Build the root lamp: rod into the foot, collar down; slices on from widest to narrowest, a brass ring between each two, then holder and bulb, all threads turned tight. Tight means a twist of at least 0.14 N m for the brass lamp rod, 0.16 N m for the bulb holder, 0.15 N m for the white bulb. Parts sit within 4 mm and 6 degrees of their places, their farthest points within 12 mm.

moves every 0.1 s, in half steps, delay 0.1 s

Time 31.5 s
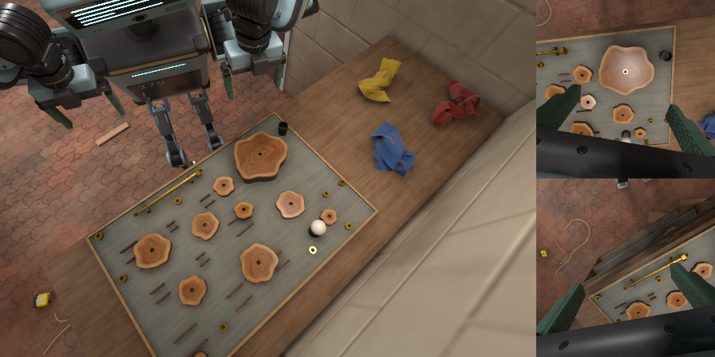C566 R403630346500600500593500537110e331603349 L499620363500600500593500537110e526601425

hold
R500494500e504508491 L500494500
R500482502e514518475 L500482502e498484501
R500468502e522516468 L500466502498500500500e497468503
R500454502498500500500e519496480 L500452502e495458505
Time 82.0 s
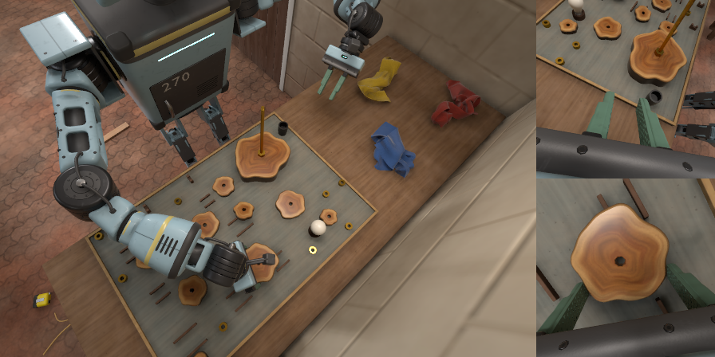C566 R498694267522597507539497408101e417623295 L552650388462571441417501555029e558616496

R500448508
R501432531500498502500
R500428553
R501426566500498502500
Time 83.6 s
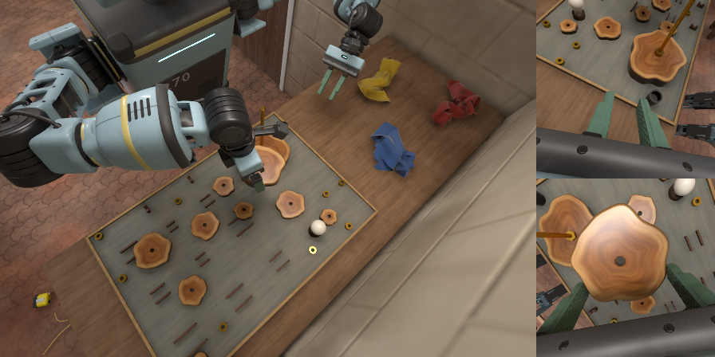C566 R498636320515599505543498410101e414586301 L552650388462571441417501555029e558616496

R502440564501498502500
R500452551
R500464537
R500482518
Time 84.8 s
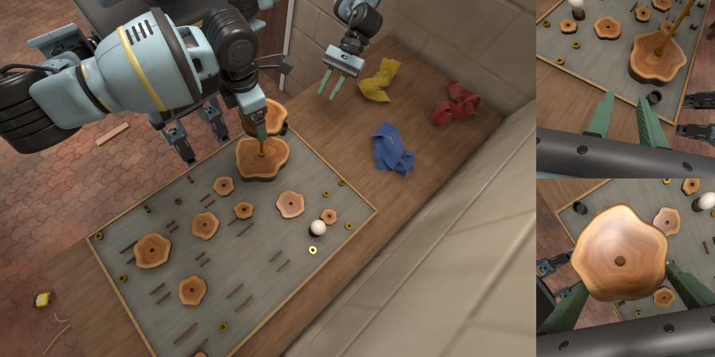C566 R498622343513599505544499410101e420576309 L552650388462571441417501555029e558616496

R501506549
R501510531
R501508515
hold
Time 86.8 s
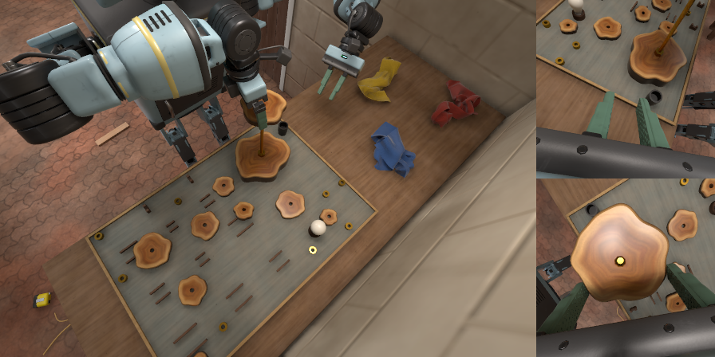C566 R498627354513599505544499410101e424575312 L552650388462571441417501555029e558616496

R500502498
hold
hold
R502508500
R502514500500500498500
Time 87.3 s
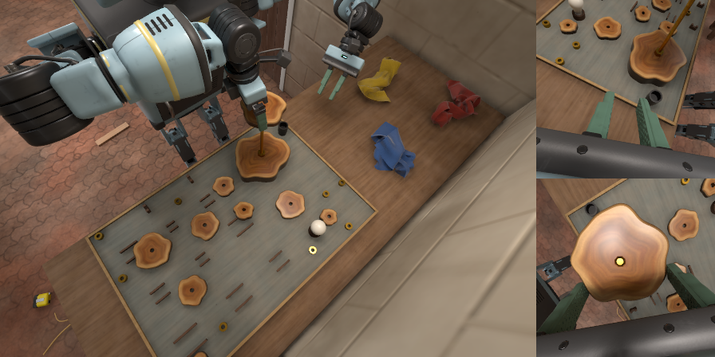C566 R498628353513599505544499410101e424575312 L552650388462571441417501555029e558616496

R504514499505500487500
R506512501509500478500
R506510501512500474500
R506510499515500473500
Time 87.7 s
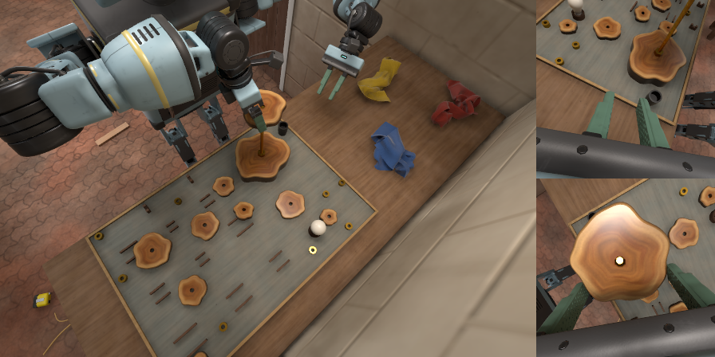C566 R498629354524596510544498410101e420577309 L551650388462571441417501555029e558616496

R508510500515500471500
R508510500513500472500
R506510499513500472500
R506510499515500473500
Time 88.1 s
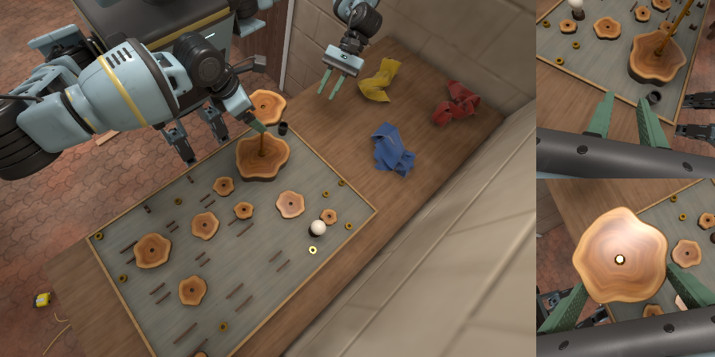C566 R498630354544587520544498410101e410583302 L551650388462571441417501555029e558616496

R508508500515500473500e460528478
R508508502511500478500
R506506501500500498500
R504510501492500517500
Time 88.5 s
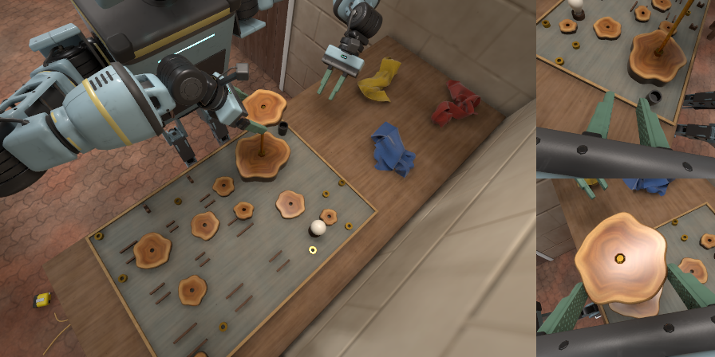C566 R499630354559576528544498410101e402589297 L551650388462571441417501555029e558617496

R508532500492502515500
R508562500496502507500
R508590500497500503490
R509602498500500502490
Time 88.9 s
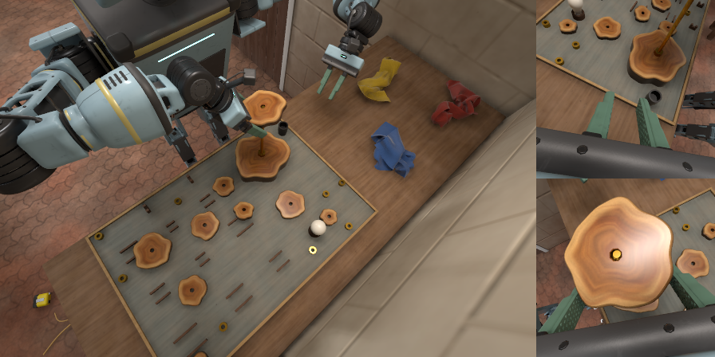C566 R499638354553582524544498410092e406589298 L551650389462571441417501555029e558617496

R504598499500500500460e516538491
R500560502500500500460
R500518502500500500460
R500502500500500500460
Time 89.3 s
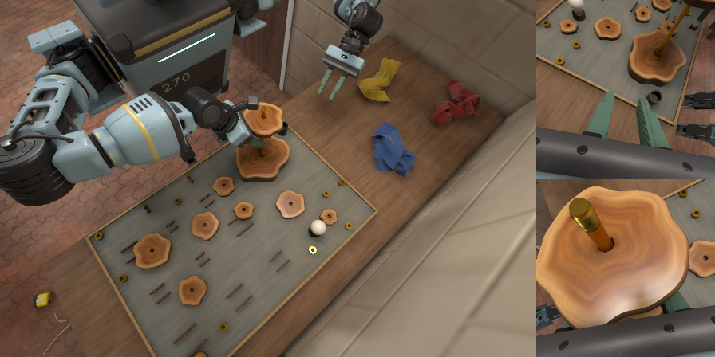C566 R500654354552582524544498410053e409597296 L552650388462571441417501555029e558616496

R502500499500500502460
R504500501500502502468
hold
hold
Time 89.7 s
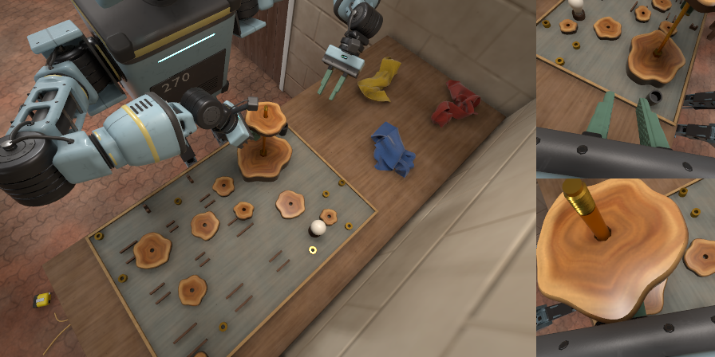C566 R500655354552582524544498410000e409597296 L552650388462571441417501555029e558616496

hold
R500500500
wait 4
R498514500
R496528499
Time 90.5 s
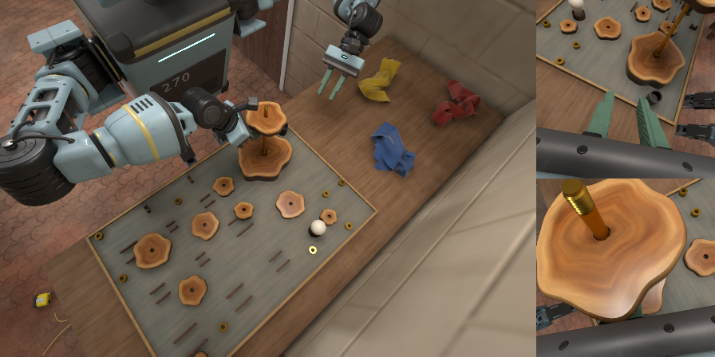C566 R500655354552582524544498410000e409597296 L552650388462571441417501555029e558616496

R495534497
R495534497
R493536496
R495534497
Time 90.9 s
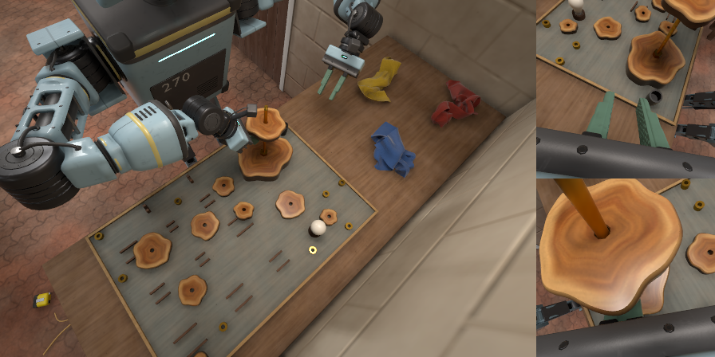C566 R499662353552582524544498410000e409601295 L552650388462571441417501555029e558616496

R497522497
hold
hold
hold
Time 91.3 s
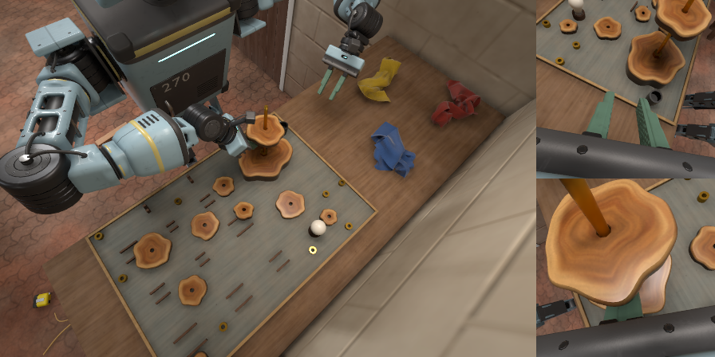C566 R498666353552582524544498410000e409604294 L552650388462571441417501555029e558616496

R498514500
R497530497e500512498
R495536497e502514499
R495536497
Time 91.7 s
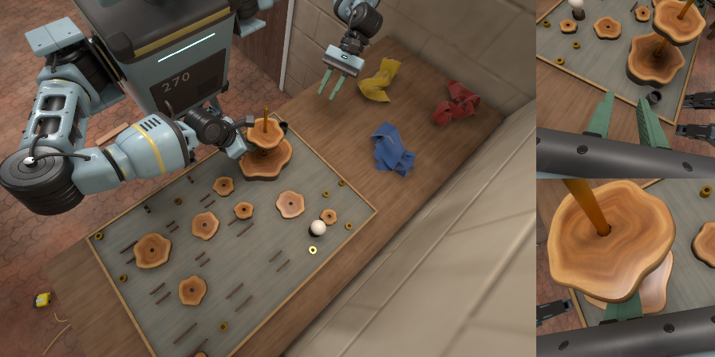C566 R497670353552582524544498410000e409605294 L552650388462571441417501555029e558616496

R495536497
R495534497
R493534496
R491534496
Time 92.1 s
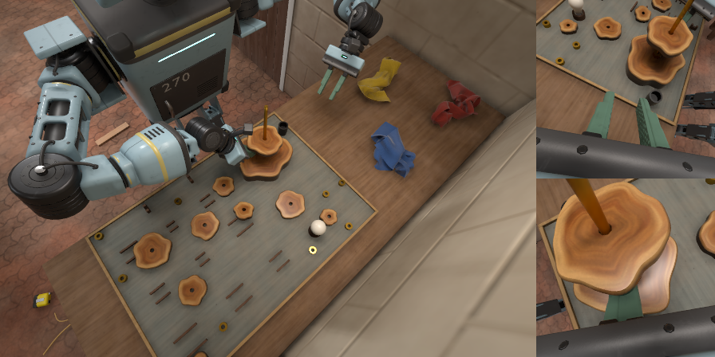C566 R496678352552582524544499410000e409610293 L552650388462571441417501555029e558616496

R483524492
R476514488
R473504485e470496495
R474500488e470492495
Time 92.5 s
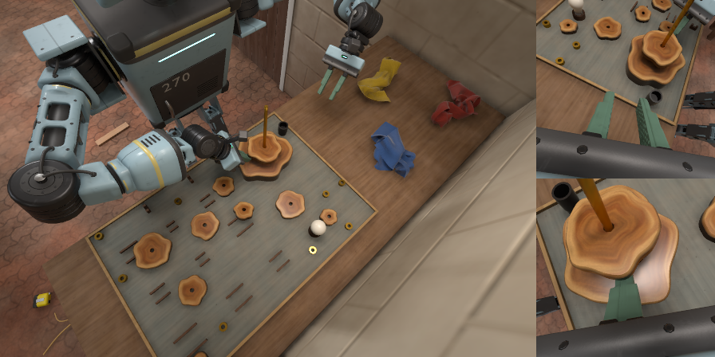C566 R492683350552582524544498410000e406614292 L552650388462571441417501555029e558616496

R481488492e476488497
R485478494e480484497
R487468493e478478499
R485464492e477474501
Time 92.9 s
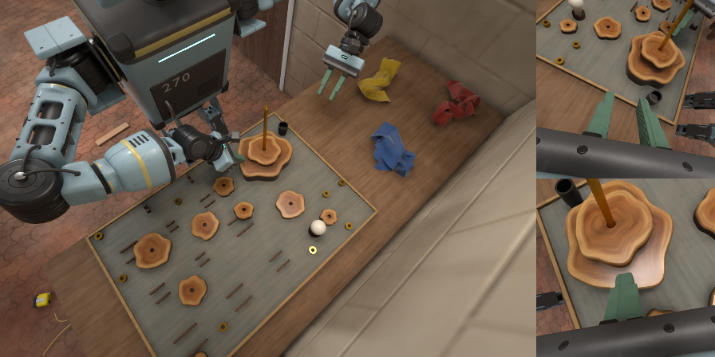C566 R488679348552582524544498410000e400611291 L552651388462571441417501555029e558617496

R487466495
R489476495
R495484497
hold
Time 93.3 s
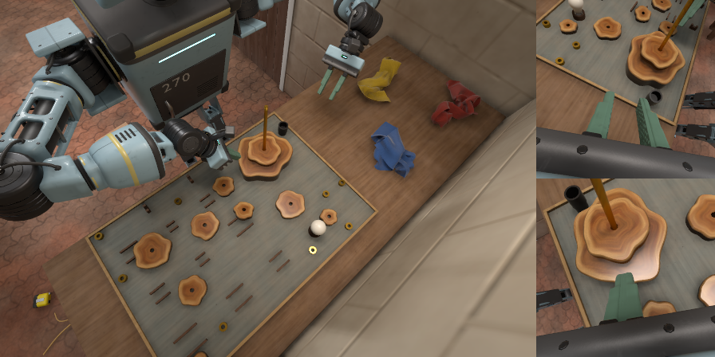C566 R485673347552582524544498410000e395607292 L552650388462571441417501555029e558617496

hold
R491490484 L503512476500500500524
R481478465 L507524450
R473468450503500497500 L509534428500504500500
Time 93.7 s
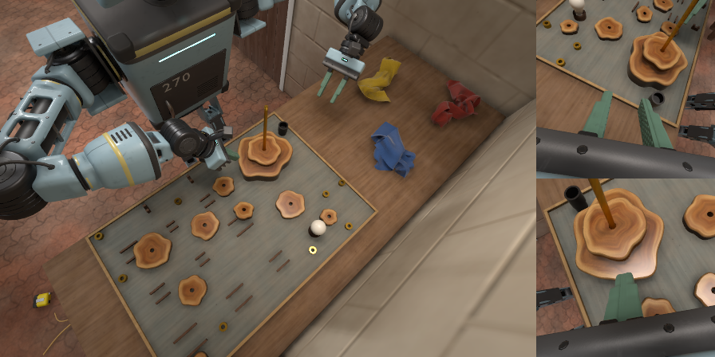C566 R484671344552582524544498410000e393606291 L552652385462571441417501555042e559616494

R467464441504500493500e413498504 L511540416500506500500
R464458434504500491500e407500511 L513544409500506500500
R463456432505498489500 L514546407500506500500
R463454432507498489500 L514546405500506500500
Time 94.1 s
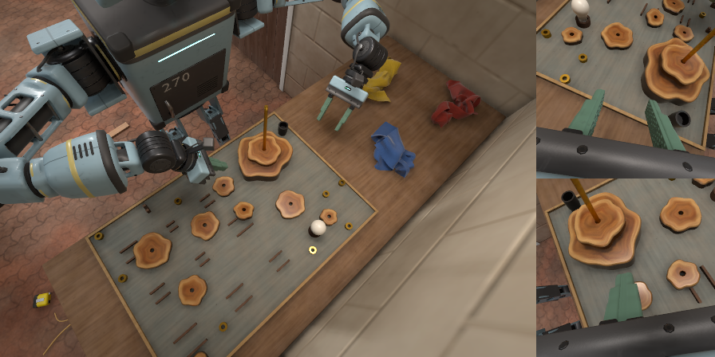C566 R476662331557578526544498410000e375605293 L555661366459571443419501559053e566615476

R461460431506500491500 L514550407500506500500
R465460438504500491500 L514544405499506498500
R469464448504498491500 L514544407499506498500
R477472458 L514544413500506500500e491524397
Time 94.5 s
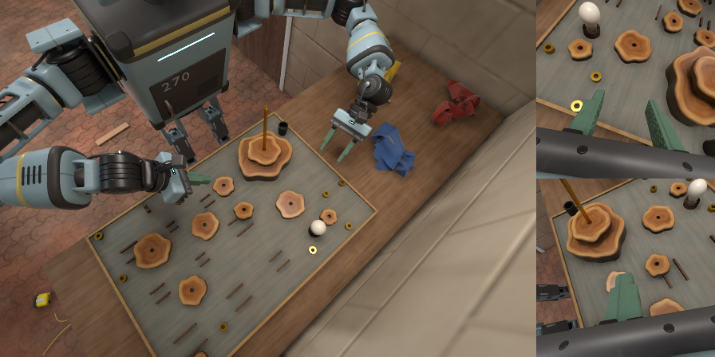C566 R468653317562572529544499410000e358610297 L558671345456571445423501563053e569619453

R483480467500500498500 L512540421500506500500
R491488484 L511530435
L507518452
R500502502500500500500 L503512476
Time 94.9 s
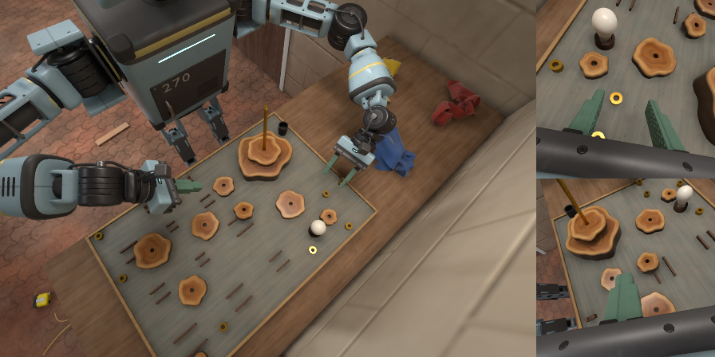C566 R465649311564571530544498410000e353612299 L560679329454571447425501566053e566624432

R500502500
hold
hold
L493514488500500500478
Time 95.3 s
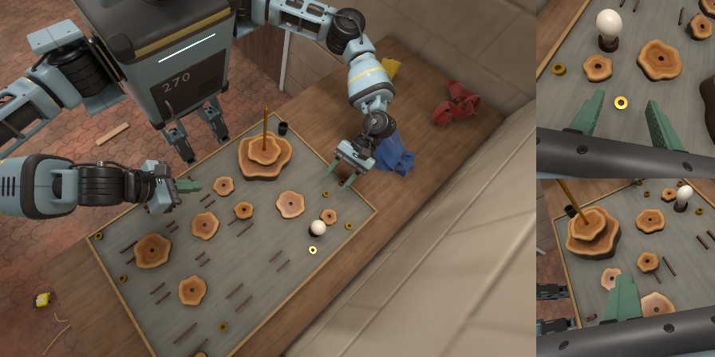C566 R465649311564571530544498410000e353612299 L560680327454571447425501566053e564626429

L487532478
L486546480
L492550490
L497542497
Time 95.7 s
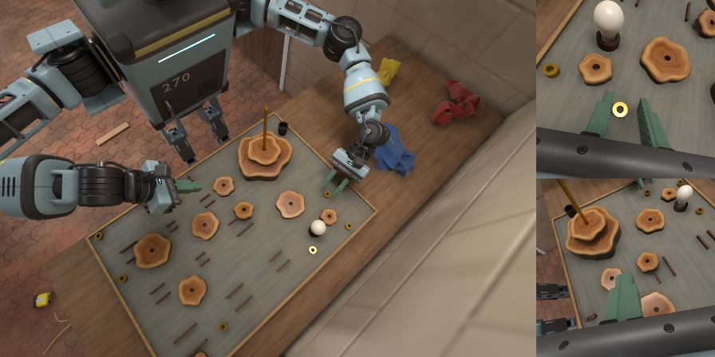C566 R465650311564571530544499410000e353612299 L558687324454571447425501566031e563629425

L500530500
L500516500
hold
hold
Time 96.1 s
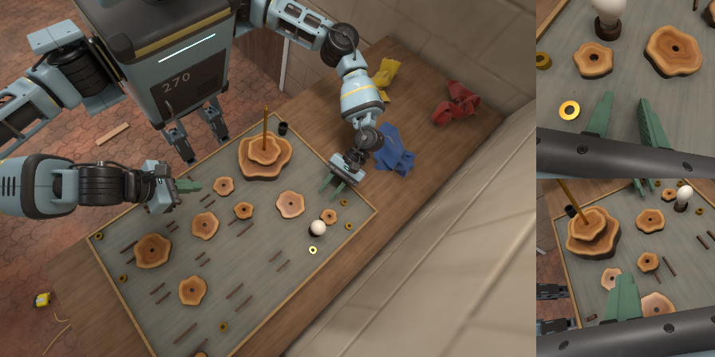C566 R465649311564571530544498410000e353612299 L558693324454571447425501566031e562633424

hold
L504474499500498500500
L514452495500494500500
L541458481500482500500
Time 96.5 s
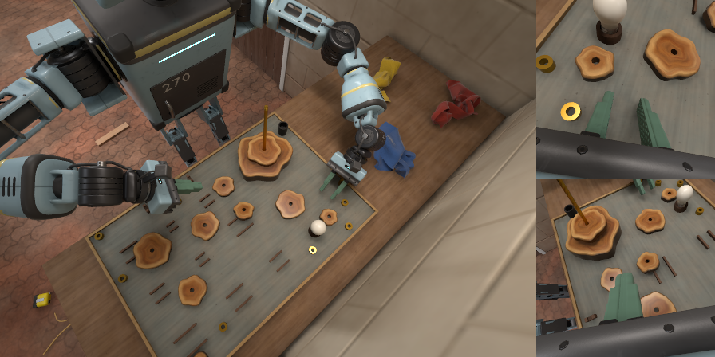C566 R465649311564571530544498410000e353612299 L559689323455571446424501565031e562632424

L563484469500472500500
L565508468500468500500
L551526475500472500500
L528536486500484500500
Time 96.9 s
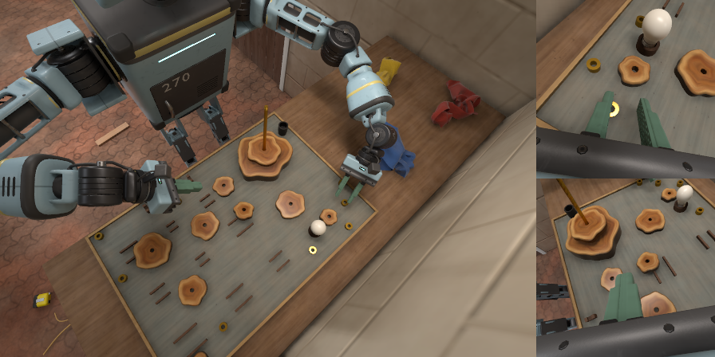C566 R465649311564571530544499410000e353612299 L571687317467571438413501549031e561630421

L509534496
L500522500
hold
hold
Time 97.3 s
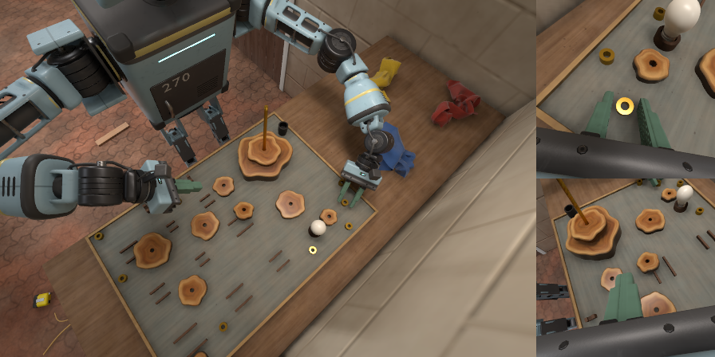C566 R465649311564571530544498410000e353612299 L573693316469571437410501545031e559634419

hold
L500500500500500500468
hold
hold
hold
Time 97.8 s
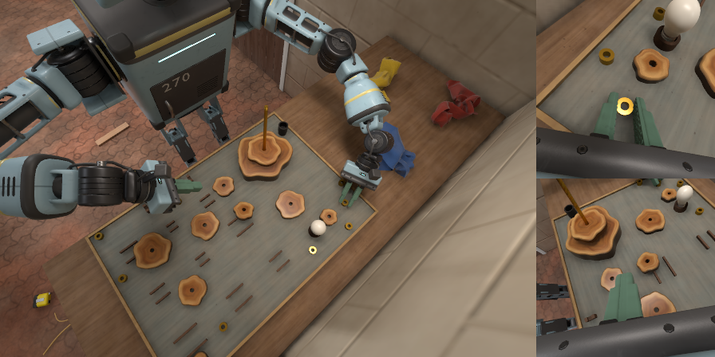C566 R465649311564571530544498410000e353612299 L573693316469571437410501545020e559634419

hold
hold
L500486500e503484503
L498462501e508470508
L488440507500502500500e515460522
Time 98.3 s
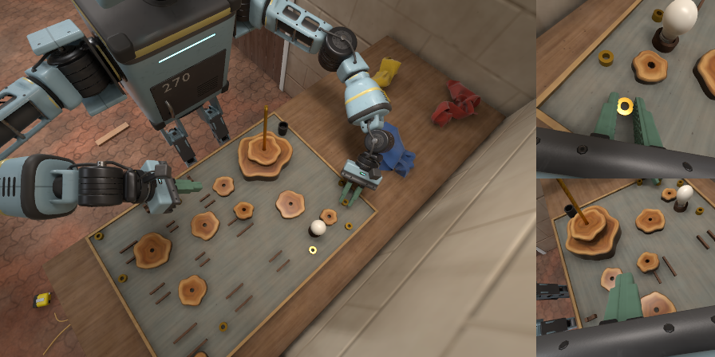C566 R465649311564571530544499410000e353612299 L573691316469571437411501545019e559633419

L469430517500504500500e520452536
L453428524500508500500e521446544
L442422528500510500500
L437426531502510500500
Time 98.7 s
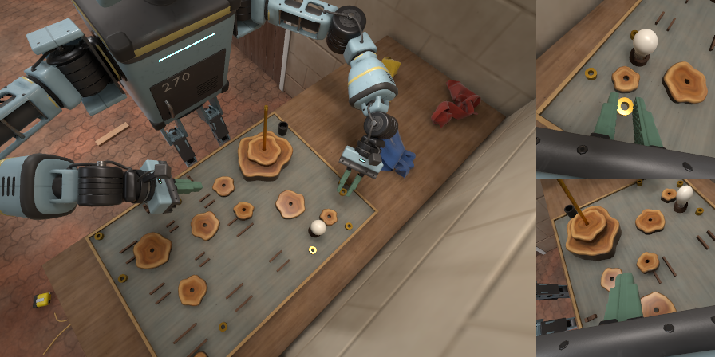C566 R465649311564571530544498410000e353611299 L565675320467571438412502548019e563622426

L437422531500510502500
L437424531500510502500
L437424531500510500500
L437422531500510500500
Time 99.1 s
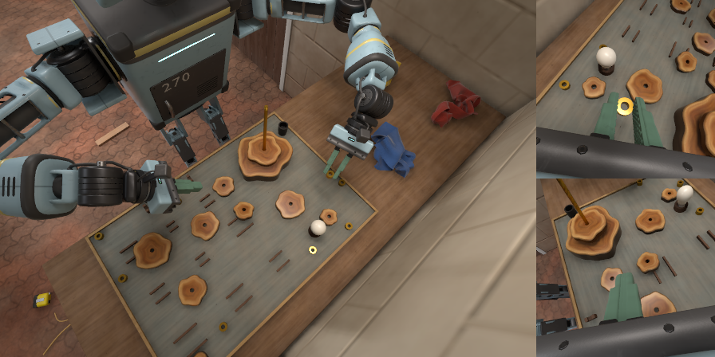C566 R465649311564571530544499410000e353611299 L551659327463571440416501554019e566612435

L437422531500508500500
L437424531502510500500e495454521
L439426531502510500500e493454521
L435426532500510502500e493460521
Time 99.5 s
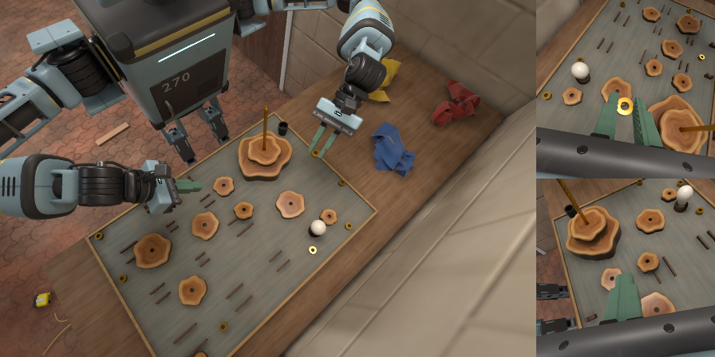C566 R465649311564571530544499410000e353611299 L538642334459571443420501560019e566601441

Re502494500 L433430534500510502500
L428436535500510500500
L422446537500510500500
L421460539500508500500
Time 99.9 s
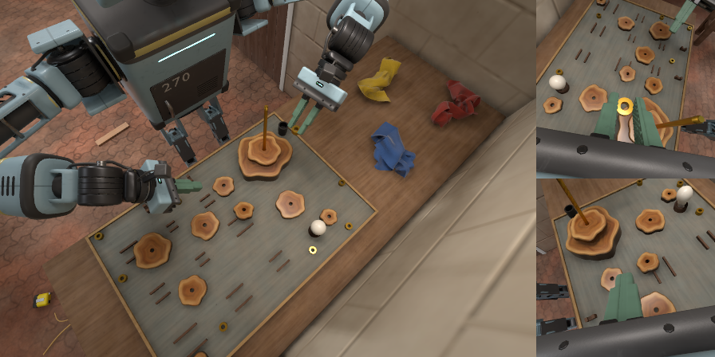C566 R465649311564571530544498410000e353611299 L522627342455571446424501565019e564593446

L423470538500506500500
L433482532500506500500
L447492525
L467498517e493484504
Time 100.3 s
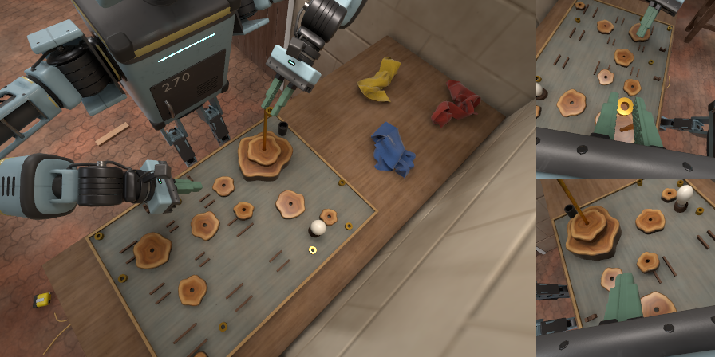C566 R465649311564571530544498410000e353611299 L506621349453571448427501568019e562587449

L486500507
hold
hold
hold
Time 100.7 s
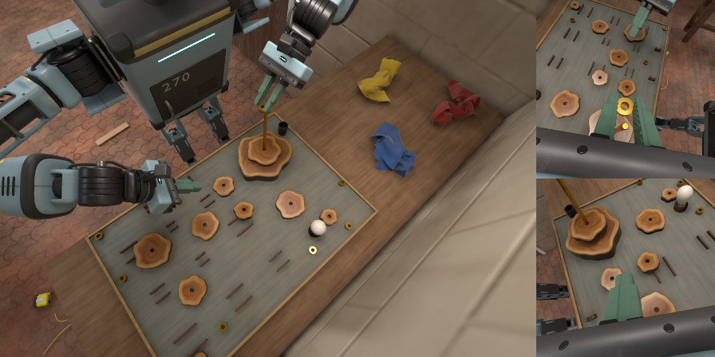C566 R465649311564571530544498410000e353611299 L503621351452571448427501569019e561585449

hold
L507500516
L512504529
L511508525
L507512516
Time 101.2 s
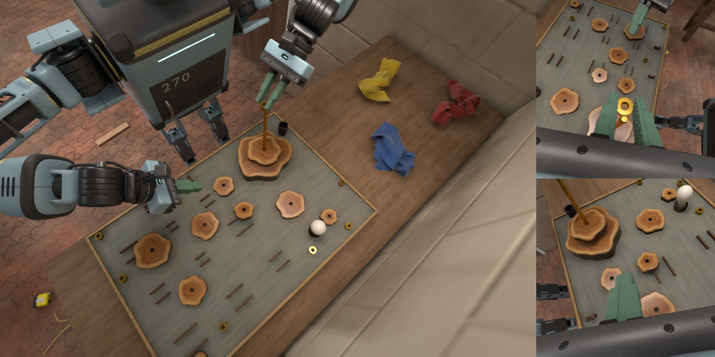C566 R465649311564571530544498410000e353611299 L504621354452571448427501569019e562586453

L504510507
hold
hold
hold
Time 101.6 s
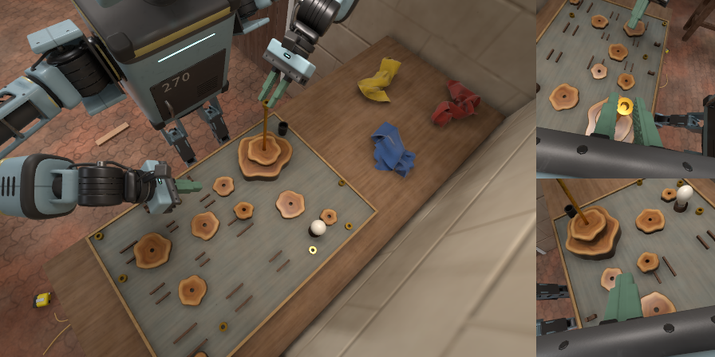C566 R465649311564571530544498410000e353611299 L506623356452571448427501569019e563588455

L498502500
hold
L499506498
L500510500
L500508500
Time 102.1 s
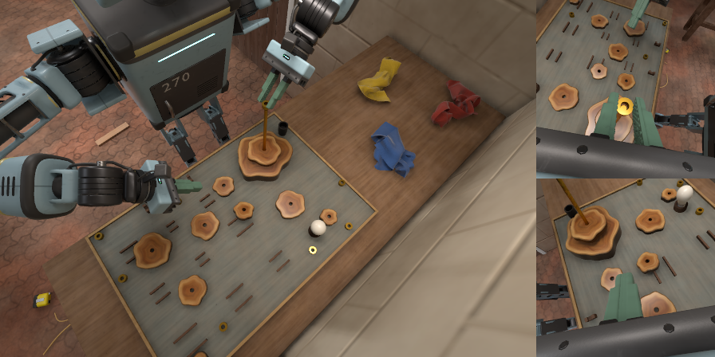C566 R465649311564571530544498410000e353611299 L505624356452571448427501569019e563588455

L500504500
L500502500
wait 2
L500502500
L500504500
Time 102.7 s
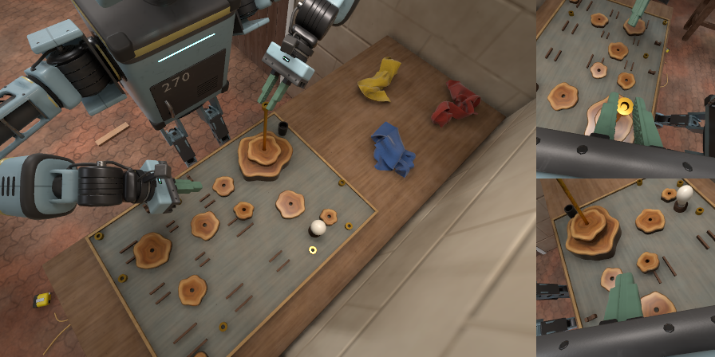C566 R465649311564571530544498410000e353611299 L505625356452571448427501569019e563589455

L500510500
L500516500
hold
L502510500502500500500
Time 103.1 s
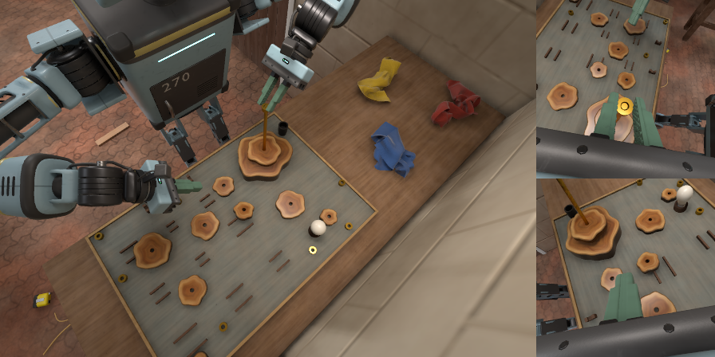C566 R465649311564571530544498410000e353611299 L505627356452571448427501569019e563589455

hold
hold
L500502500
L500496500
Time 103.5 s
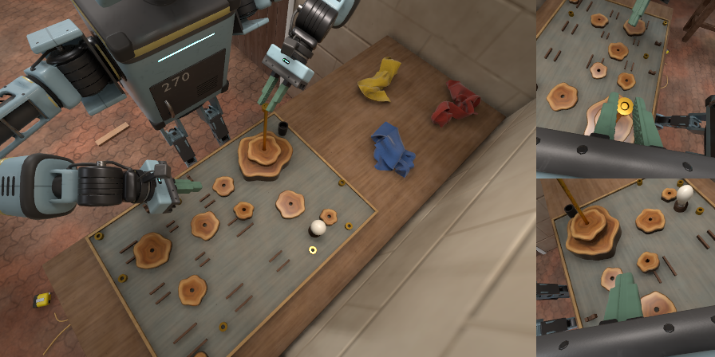C566 R465650311564571530544498410000e353611299 L505627356452570448427501569019e563590455

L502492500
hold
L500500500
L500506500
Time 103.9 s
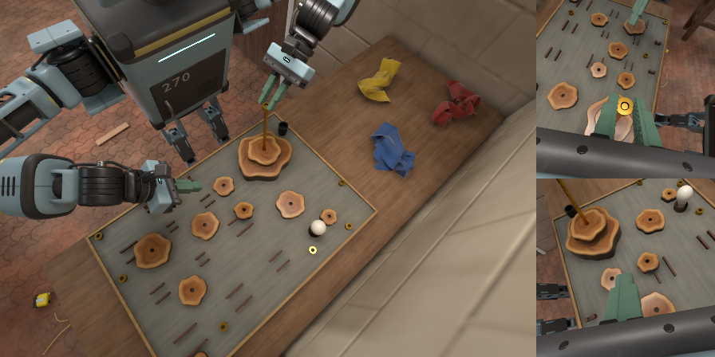C566 R465649311564571530544498410000e353611299 L505626356452571448427501569019e563589455

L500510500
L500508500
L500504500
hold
